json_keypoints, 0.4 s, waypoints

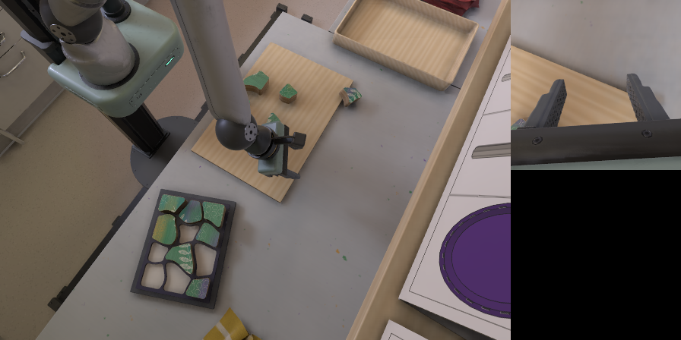R 604 26 96, 46 33 -83, 47 -88 -9, 64. Camera 673 -229 758, -20 26 -94, 85 53 -3
{"arm": {"points": [549.3, -12.9, 194.7, 584.7, 63.7, 99.5, 624.0, -10.7, 91.8]}}

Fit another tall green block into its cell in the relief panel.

{"arm": {"points": [568.3, 131.9, 196.6, 595.0, 212.3, 101.6, 638.5, 140.6, 90.8]}}
